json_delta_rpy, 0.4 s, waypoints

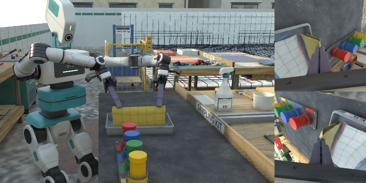R 588 -14 140, 69 -8 -72, -59 52 -62, 2. L 718 135 141, 35 -53 -77, 58 -53 62, 2. Base. Camera 1623 -922 558, -69 69 -24, 71 71 0

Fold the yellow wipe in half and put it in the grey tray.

{"right": {"position": {"x": -8.2, "y": 6.1, "z": -16.6}, "rotation": {"roll": 0.8, "pitch": 0.9, "yaw": -0.3}, "grip": 0.00}, "left": {"position": {"x": -6.4, "y": 7.2, "z": -16.7}, "rotation": {"roll": 1.1, "pitch": 0.9, "yaw": -0.1}, "grip": 0.00}}
